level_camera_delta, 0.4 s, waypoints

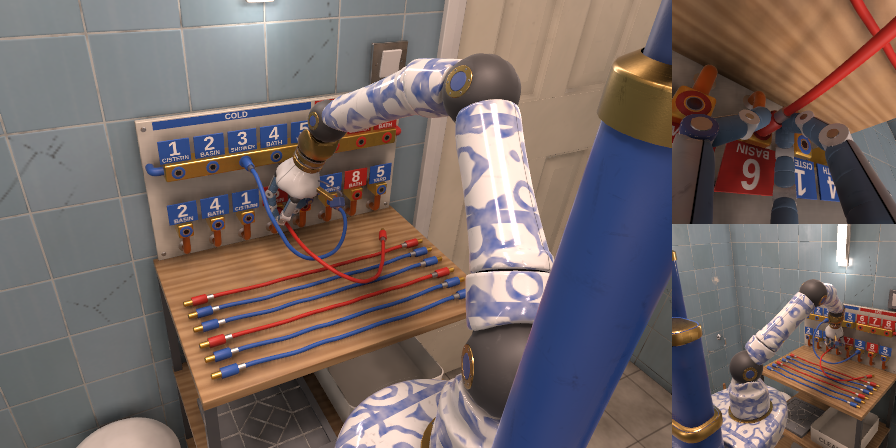R -92 581 926, -38 91 18, -76 -20 -61, 6, tips 0 -22 144, 5 2 146, -4 3 147. Base. Camera 675, 2 54 84, 100 -4 0

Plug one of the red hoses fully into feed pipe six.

R501500499501500501547t500535476i457476446m544474441 B501500500
